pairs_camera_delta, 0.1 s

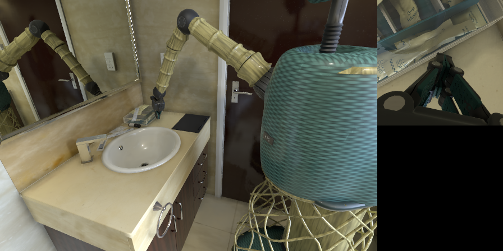R -233 -76 1511, -17 63 76, 89 -23 39, 0. Base. Camera 634, -4 -89 -45

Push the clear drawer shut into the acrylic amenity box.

position x=-3 y=+0 z=+2 rotation rx=+0.1 ry=-0.2 rz=+0.1
